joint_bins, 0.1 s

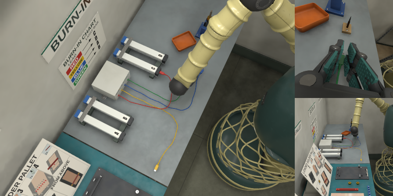R joints 138 -11 35 114 132 81 171, 540 -62 51, -13 -79 -59, -99 16 0, 13. Torso joints 472. Camera 490 598 1307, 15 -31 -94, -92 -40 -2

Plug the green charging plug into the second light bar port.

128 128 128 128 128 128 128 0 128
